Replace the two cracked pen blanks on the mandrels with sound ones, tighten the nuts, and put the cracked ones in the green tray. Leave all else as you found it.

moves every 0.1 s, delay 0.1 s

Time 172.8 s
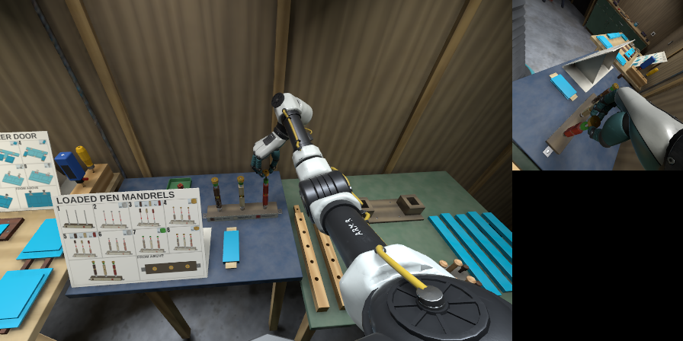C542 R511635392500600499405500468017t515530624i524562626m506561625r490543556l478542551e538593325 E467541

hold
hold
Rt502512497
hold
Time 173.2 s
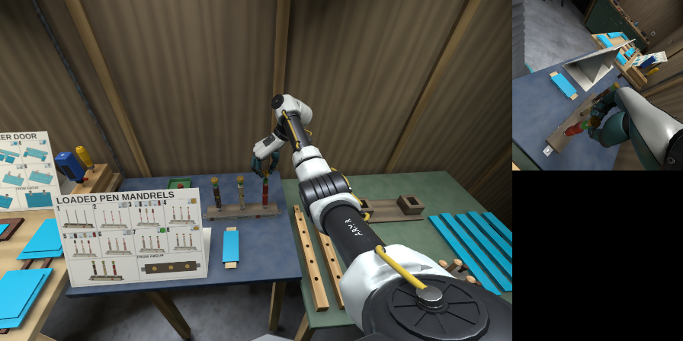C542 R510636392500600500405500468017t515530624i524562626m506561625r490543556l478542551e537593325 E467541

hold
R501497497
hold
hold
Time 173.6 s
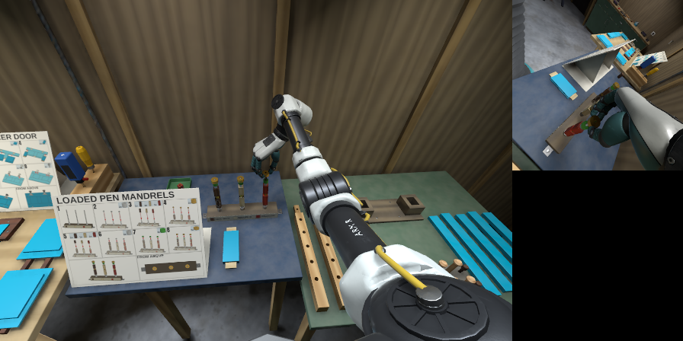C542 R511635392500600500405500468017t515530624i524562626m506561625r490543556l478542551e538594325 E467541

hold
R500501498
R500503498
R500503498
R500502498
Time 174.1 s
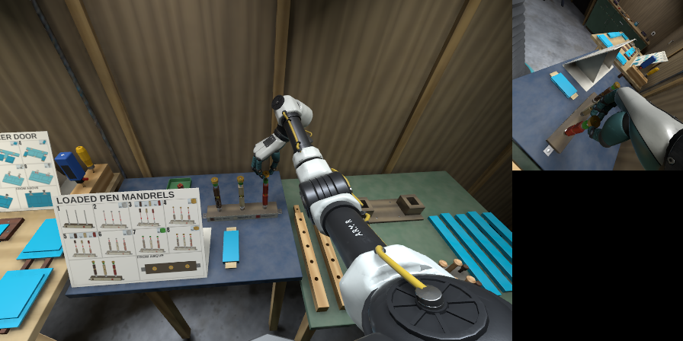C542 R511637392500600500405500468017t515530624i524562626m506561625r490543556l478542551e538594325 E467541

R500501498
R499501498
hold
hold
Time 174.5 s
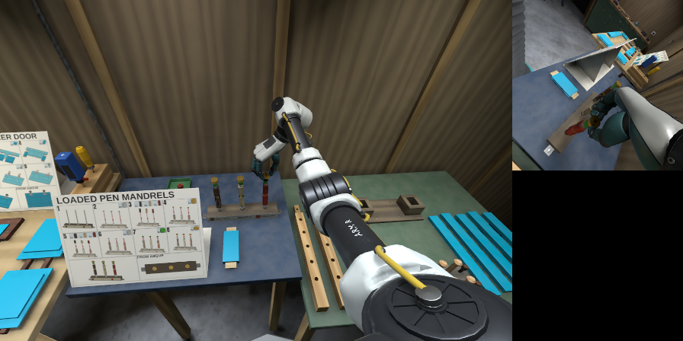C542 R511638392500600500405500468017t515530624i524562626m506561625r490543556l478542551e537594325 E467541

hold
R500499498t502513496i498492497
R500501497t503514495
R500502497m500495498
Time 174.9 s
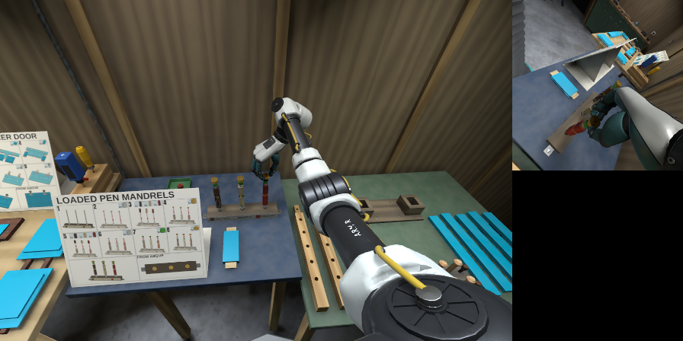C542 R511638392500600500405500468017t516530624i524562626m506561625r490543556l478542551e537594325 E467541

R500502497500501500500t502514496i499491497
R500501497500508500500
R500499497500517500500
R501498497500529500500
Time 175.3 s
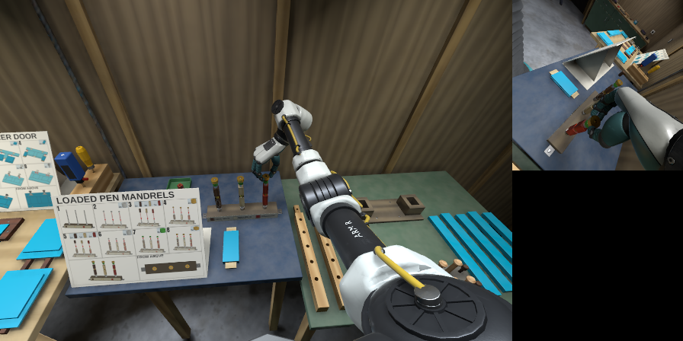C542 R511640392500600500403500474017t515530624i524562625m507561625r490543556l478542551e541598322 E467541

R501498497500539500500
R500498497500546500500
R500498497500551500500
R500498497500553500500
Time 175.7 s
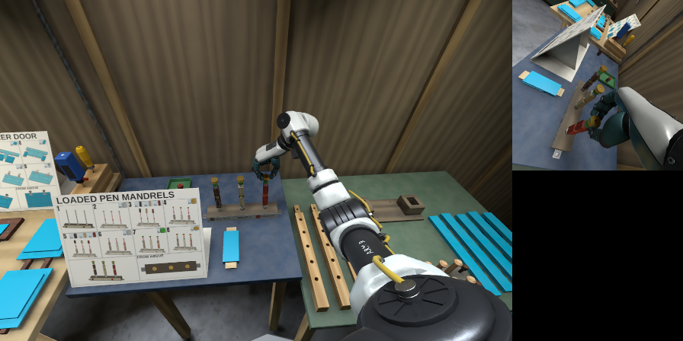C542 R511640392501600500402501519017t514530624i524562625m507562625r490543556l478542551e551607314 E467541

R499499497501555500500
R499499498501555500500t505514496m499493497
R499498498501555500500
R499498498500556500500
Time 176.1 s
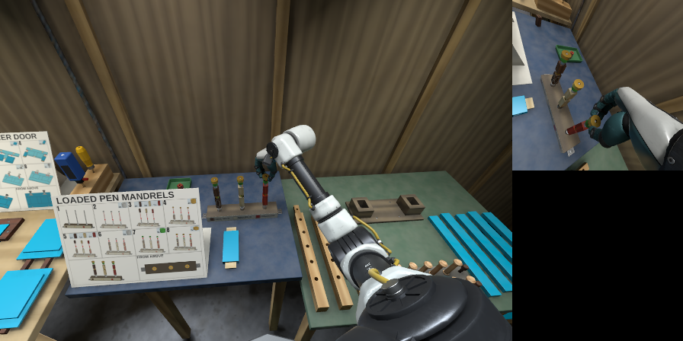C542 R511640392500600500447500584016t515531624i524562625m506562625r490543556l478542551e550620302 E467541

R499498498500556500500
R499498498500555499500
R499498498500555499500
R499498498500555499500
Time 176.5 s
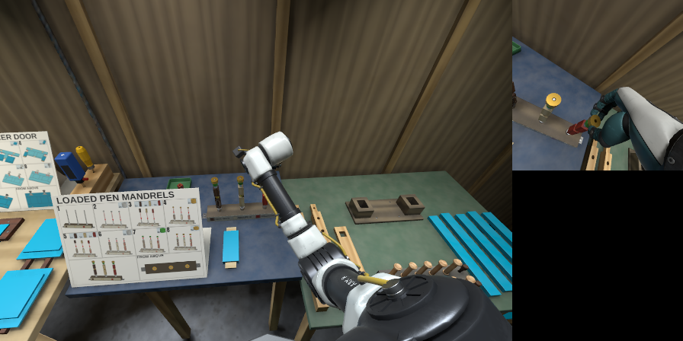C542 R511640392499600500509500600016t516531624i524563625m506562625r490543556l478542551e536624299 E467541

R499498498500555499500
R499498499500555499500
R499498499499556499500
R499498499499554499500
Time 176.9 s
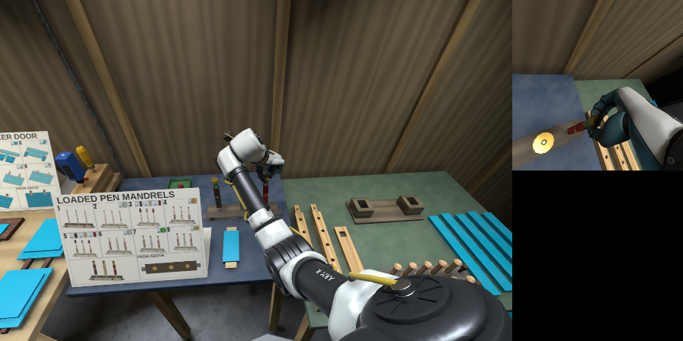C542 R511640392499600500574500567016t516531624i524563625m506561625r490543556l478542551e518619303 E467541

R499498499500552499500m500495499
R500497498500542499500
R500497498500525500500
hold
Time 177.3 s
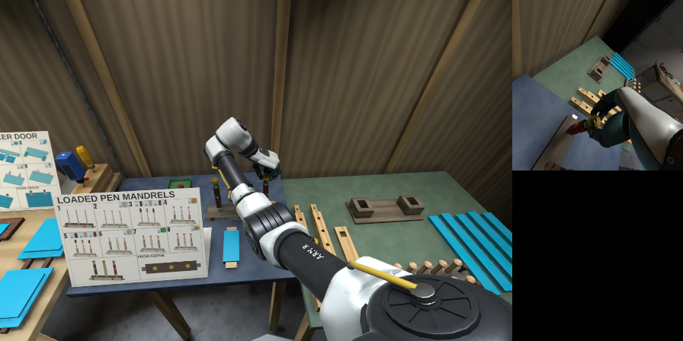C542 R511640392500600500600500501016t516531624i524563625m506561626r490543556l478542551e507601315 E467541

hold
hold
R500498499500494500500t501508498i499495499m500497499
R500498499500486500500t500501500i500499500m500499500
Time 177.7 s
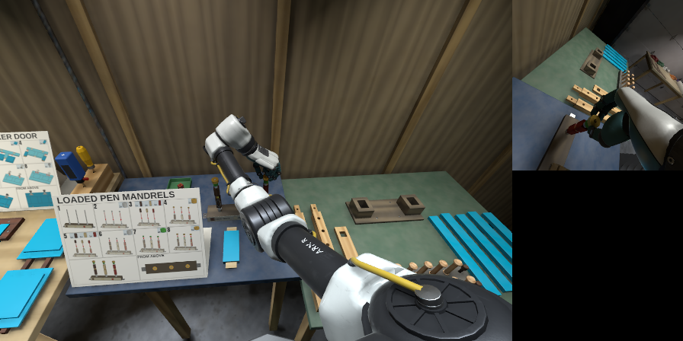C542 R511640392500600500600500498016t517530624i524563625m506561626r490543556l478542551e507602315 E467541

R500498499500471500500t500498500i500502500m500502500
R500498499500457500500t500496500i500504500m500505500
R500498498500449500500t500496500i500504500m500505500
R500498498501447500500t500498500i500503500
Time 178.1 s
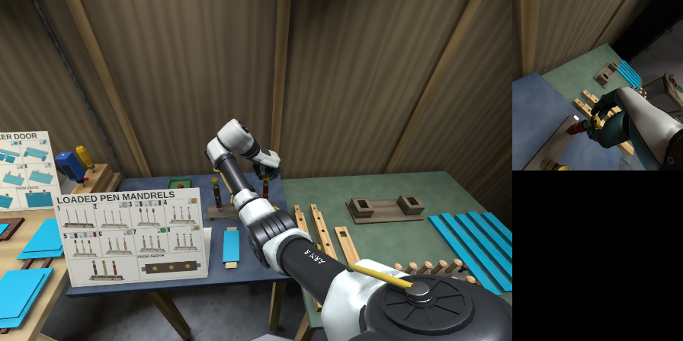C542 R511640392500600500594501533021t517528624i524565626m506563626r490543556l478542551e511610309 E467541

R500498498501445500500t499499500m500503500r500498504l500499503
R500499498501445499500r500499504
R500498499500445499500i499500500r500498507l501498506
R499498499500445500500l500499503
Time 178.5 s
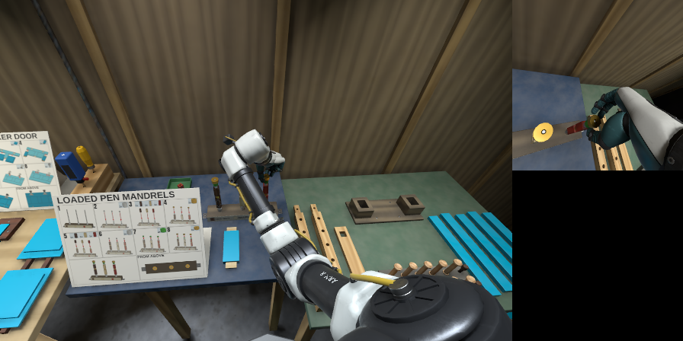C542 R511640392501600500539500592027t516526624i524568626m506568626r490542559l478541553e529624299 E467541

R499498499500445501500r500499505
R500499498500445501500r500500502l500500502
R500498498500445501500r500500502
R500498499499445501500
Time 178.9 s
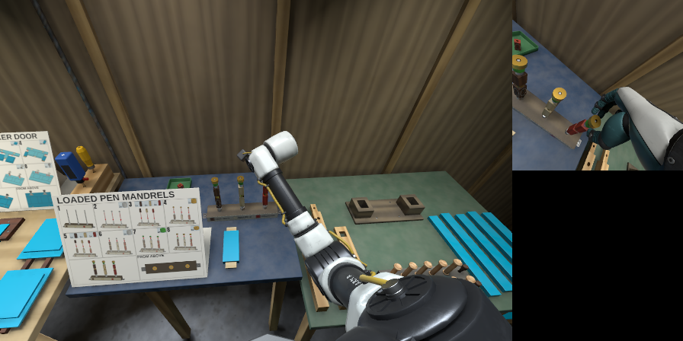C542 R511640392501600500474500597028t516525624i523568626m506568626r490540565l478540557e545623300 E467541

R500498499499445501500l501500501
R500498500499445501500
R500498499500446501500l500500501
R500497500500446501500
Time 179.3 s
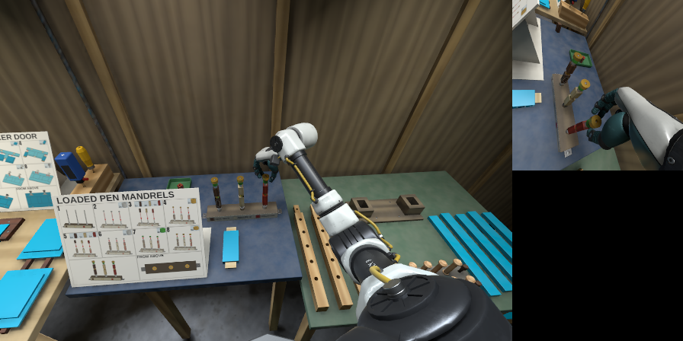C542 R511640392501600500415501553028t516525624i523568626m506568626r490540566l479540558e555613308 E467541

R499497499500451501500l500499501
R498497499499457500500
R499498498500463500500
R499497497500476500500
